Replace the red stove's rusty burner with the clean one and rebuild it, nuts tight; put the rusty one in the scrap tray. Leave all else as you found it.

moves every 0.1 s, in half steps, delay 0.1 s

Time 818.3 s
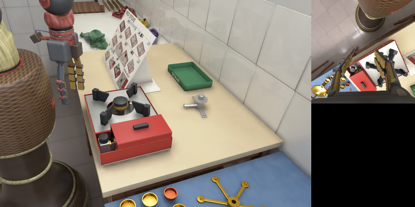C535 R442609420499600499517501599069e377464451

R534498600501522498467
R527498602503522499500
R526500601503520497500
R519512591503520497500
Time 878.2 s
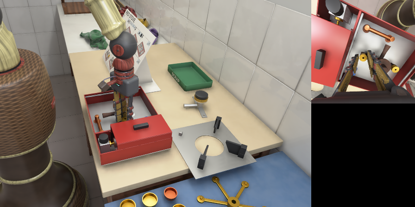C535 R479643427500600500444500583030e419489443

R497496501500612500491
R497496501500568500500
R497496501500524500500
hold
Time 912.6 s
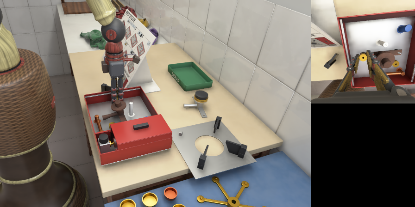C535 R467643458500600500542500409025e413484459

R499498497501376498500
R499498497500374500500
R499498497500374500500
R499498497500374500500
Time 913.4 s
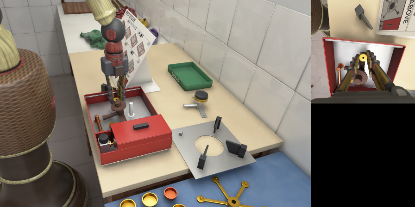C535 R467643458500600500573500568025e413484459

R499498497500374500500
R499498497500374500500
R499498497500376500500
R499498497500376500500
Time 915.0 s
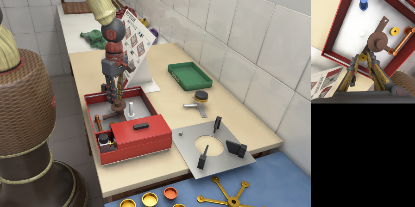C535 R467643458500600500460500408025e413484459

R497496497500470500500
hold
hold
R498498499
hold
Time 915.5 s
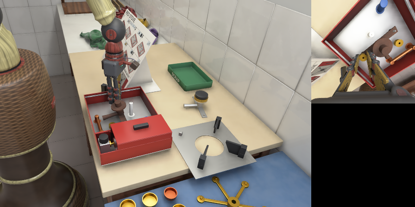C535 R467643458500600500472500404025e413484459

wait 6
R498498499500500500510
R498498499500500500506
R497498497
hold
hold
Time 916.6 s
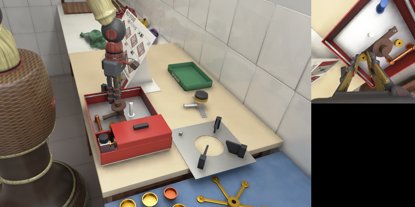C535 R467643458500600500472500404026e413484459

hold
hold
R498496499500530500500
R498496499500578500500
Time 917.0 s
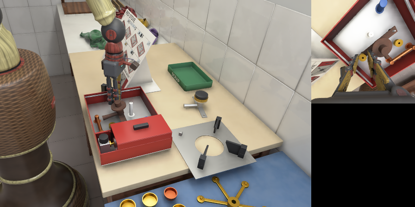C535 R467643457499600500471500404031e413484459

R498496499500612500500
R500496500498622499500
R500498500498624499500
R498498499500624500500
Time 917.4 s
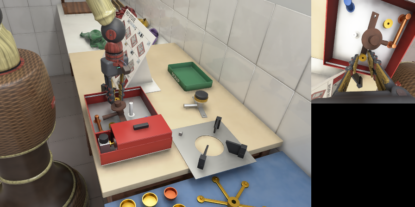C535 R467643457500600500412500453031e413484459

R498498499500624500500
R498496499500622500500
R498496499500622500500
R498496499500624500500
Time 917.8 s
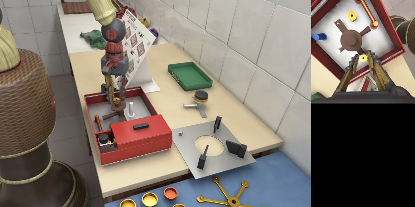C535 R467643457500600500408500539031e413484459

R498498499500624500500
R498498499500622500490
R498498499500592500500
R498496499500544500500
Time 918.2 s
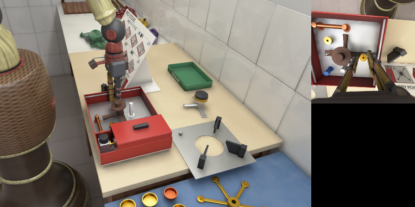C535 R467643457500600500471500596031e413484459

hold
hold
R498498499500500500500
hold
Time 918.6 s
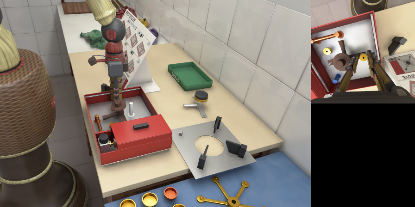C535 R467643457500600500481500598031e413484459

hold
hold
hold
R498496499500500500495
R498496499500470500500
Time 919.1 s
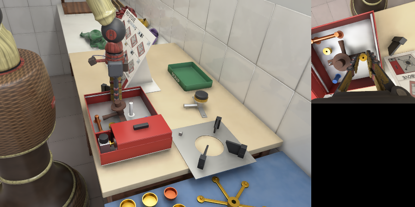C535 R467643457500600500481500598025e413484459

R498496499501422498500
R498496499501388498500
R498496499500378500500
R498496499500376500500
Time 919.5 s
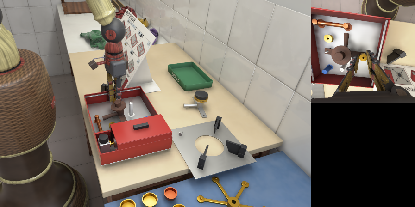C535 R467643457500600500430500572025e413484459

R496496498500376500500
R496496498500378500500
R497496497500378500500
R497496497500376500500
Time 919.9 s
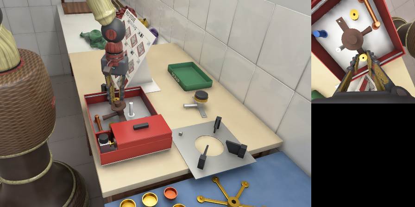C535 R467643458500600500400500491024e413484459

R497496497500376500500
R497496497500376500500
R497496497501376498500
R499496497501408498500
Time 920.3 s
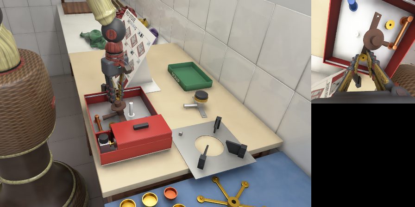C535 R467643458500600500445500417024e413484459

R499494497498456499500
hold
hold
R499496497
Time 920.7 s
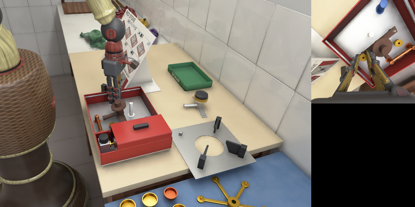C535 R467642458500600500473500404024e412483459

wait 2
R497486497
R495468498
R491464496500520500500
R487474494500550500500
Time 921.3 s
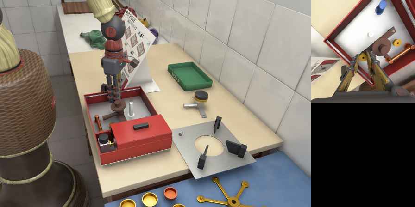C535 R467639457500600500472500404024e409481459

R485488494502578501500
R484494493500596500500
R480496491500604500500
R477498492500606500500
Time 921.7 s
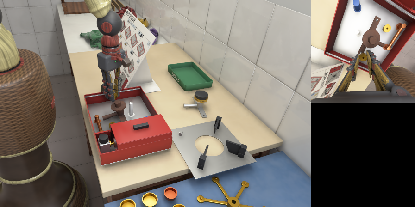C535 R464637456500600500430500429024e407479459

R477498492500606500500
R475498491499606502500
R478496490499608502500
R478496490500608500500
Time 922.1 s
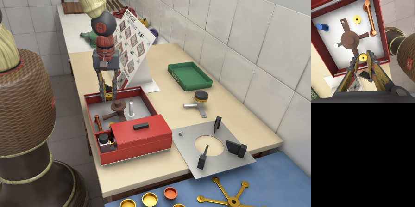C535 R460637455500600500400500497024e404478458

R479500493500606500500
R479502493500606500500
R483504495500598500500
R487506494500584500500
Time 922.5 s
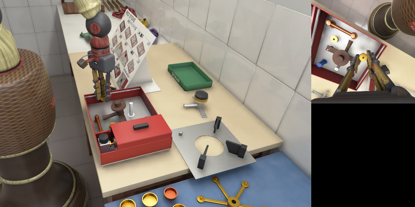C535 R456637453500600500427500568024e402478457

R487518494500556500500
R489532495500526500500
R490542498
R495540498
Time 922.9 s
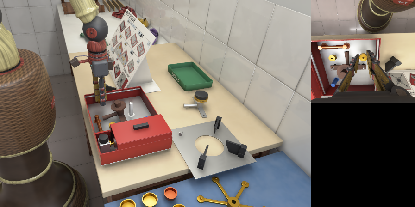C535 R453642452500600500462500592024e405480456

R496526498
R498508499
hold
hold
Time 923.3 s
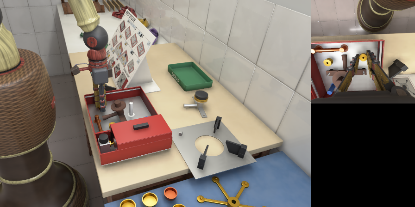C535 R453648452500600500462500592024e409483456

R498498499500500500510
R500498500
hold
hold
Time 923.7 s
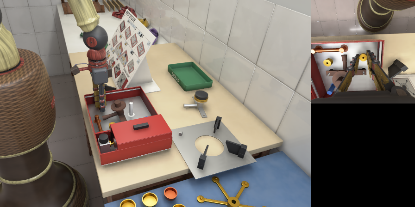C535 R453648452500600500462500592024e409483456

hold
hold
hold
hold
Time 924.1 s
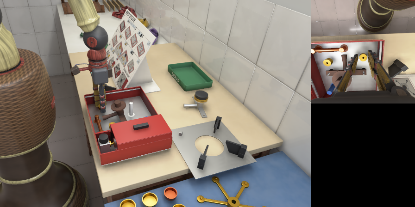C535 R453648452500600500462500592035e409484456

R498478499
R498458499
R506432496
R517420492500500500504
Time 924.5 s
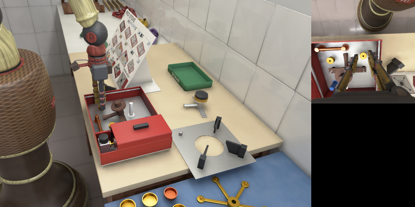C535 R453643452500600500462500592035e406481456

R539422482
R558434473
R572456466
R572476466
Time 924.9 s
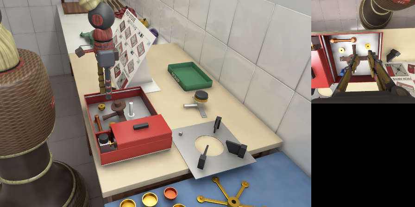C535 R464627447500600500462500592039e401475455

R556492472
R537496481
R515496491
hold
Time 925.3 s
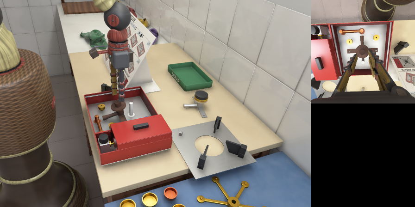C535 R473627443499600500462499592039e406477453

hold
hold
R493506497504500491500
R485512494508500482500
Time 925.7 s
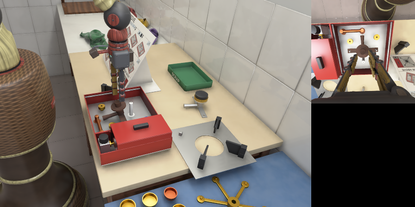C535 R473627442502600501462500592039e405477453

R477520492510500476500
R484522493508500477500
R491526496504500486500
R500524500
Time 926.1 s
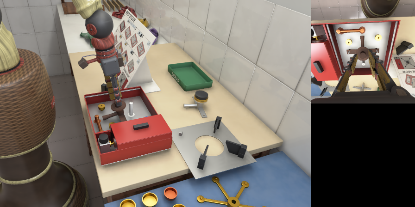C535 R470632441516599506462500592039e401478450

R504516502
hold
R496496500
R494494499500500500477
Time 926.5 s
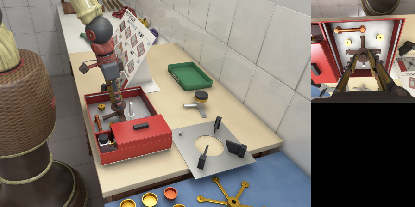C535 R471635441516599506462500592039e403479450

hold
hold
hold
hold
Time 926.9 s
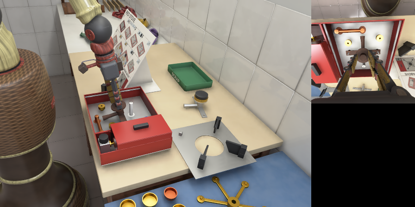C535 R470634441516599506462500592031e403479450

hold
R497498501
hold
hold
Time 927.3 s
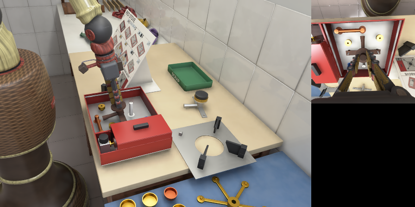C535 R470634441516599506462500592023e403479450

hold
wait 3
R503492503496500509500
R508486506492500518500
R513480506490500522500
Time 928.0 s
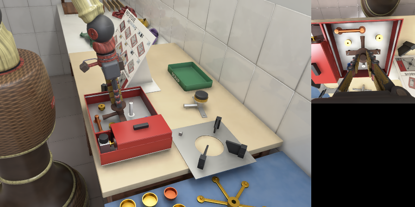C535 R471633442509599504462500592022e406479451

R511472505491500520500
R505448502
R510428502
R536434513
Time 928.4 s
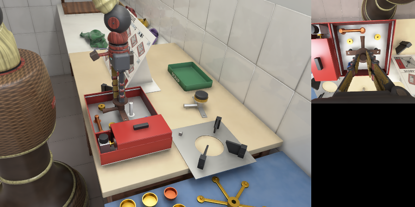C535 R474624442500600500462500592022e405476453

R571454527
R598480535501502503500
R608492537
R606496538
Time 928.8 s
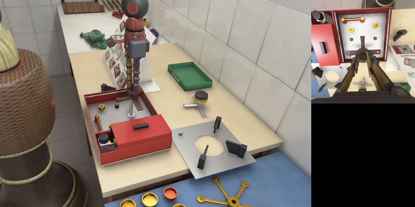C535 R492619449499600500463499593022e414480456

R599494537
R599494537
R599494537
R603496539
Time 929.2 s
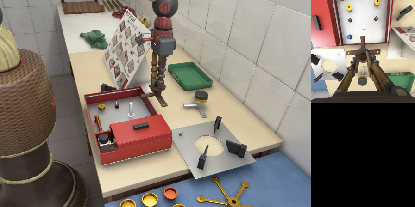C535 R511619456499600500463499593022e424486458

R602496541
R597496547
R591496556499502497500
R583496569
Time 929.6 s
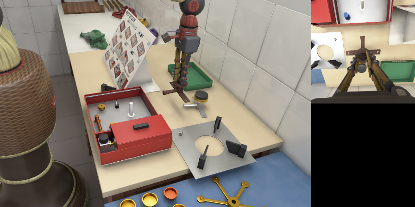C535 R535619467499600500463500593022e441501464

R574496581
R561494590
R547496597
R534496602
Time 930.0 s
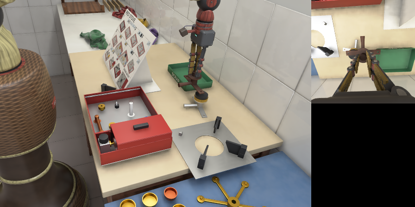C535 R549619485499600499463500593022e450513473

R520496607
R511494610
R506496610503502499500
R504496609
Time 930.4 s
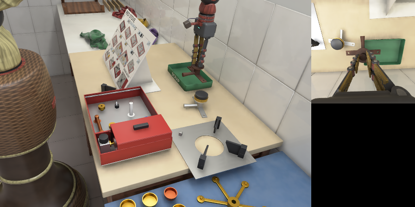C535 R552619508500600499464500593022e453521484

R503500606
R504514596501500498500
R500530579
R499538548
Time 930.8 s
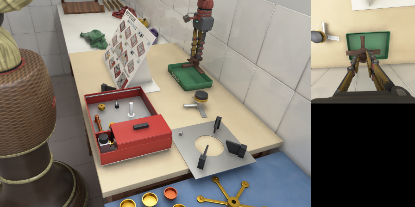C535 R553621527500600499464500593022e455529493

R498534519
R496518498
hold
hold
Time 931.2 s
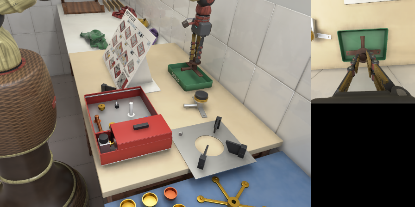C535 R554628532500600500464500593022e456535497

hold
hold
hold
hold
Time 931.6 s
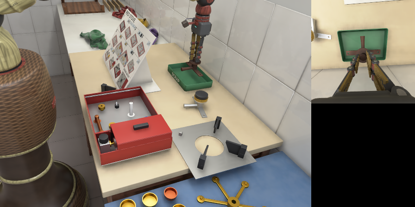C535 R554628532500600500464500593022e456535497

R496494494
hold
R495494496
hold
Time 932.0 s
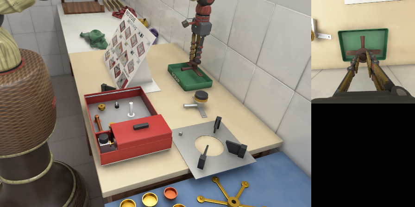C535 R554627532500600500464500593022e456535496

hold
R488510497
R481524498
R481538498500498500500
R492544499
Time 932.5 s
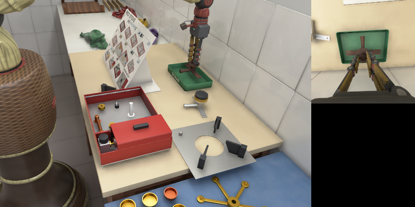C535 R551632532500600500464500593022e455534497

R497540497
R497532497
R497512497
hold
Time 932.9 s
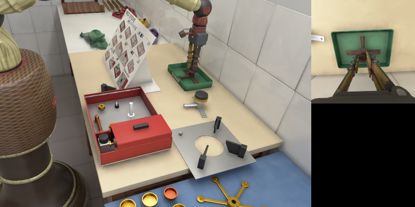C535 R552640532500600500464500593022e456538497

hold
hold
R496496498500500500514
hold
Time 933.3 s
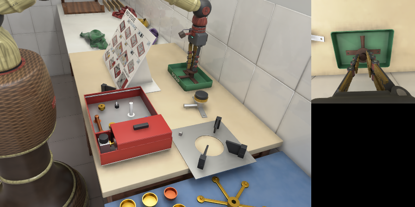C535 R551640532500600500464500593022e456538497

hold
hold
hold
hold
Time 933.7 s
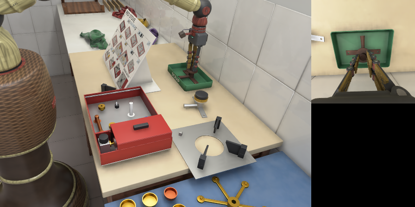C535 R551640532500600500464500593032e456538497

hold
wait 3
R497474497
R496452489500502500533
R499448458501504498500
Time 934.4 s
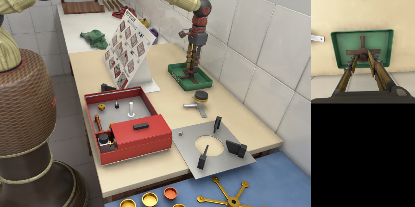C535 R552637532500600500464500593037e455535497

R499464419500506500500
R502480392502510501500
R504490386502510501500
R502498385499510502500
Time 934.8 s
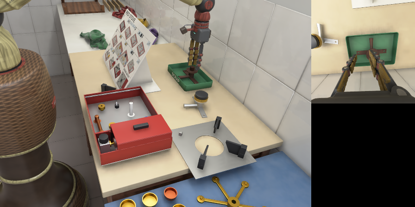C535 R552631518500600500468500595047e455528489

R502496385498510499500
R502496385498510499500
R501496383500510500500
R503496388500510500500
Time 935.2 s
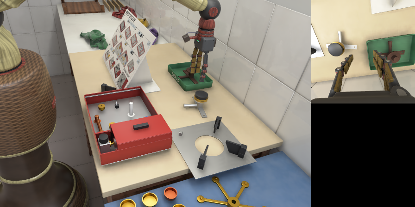C535 R553631494500600500475500597070e455524477

R502496396500510500500
R501496419498508499500
R500496445498506499500
R498496475
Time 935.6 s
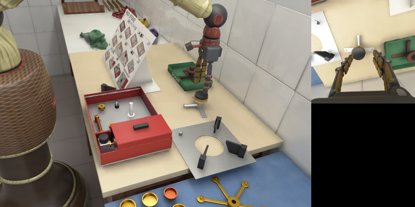C535 R554631472500600501482500598070e455522466

R497496492
hold
hold
hold
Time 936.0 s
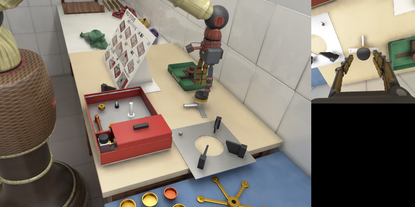C535 R555631470500600500483500598070e455522465

hold
R497496503
hold
hold
hold
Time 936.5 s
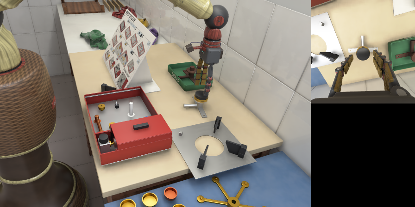C535 R554631470500600500483500598070e455522465

R497512501
R497528501
R496544500
R498546499500500500500
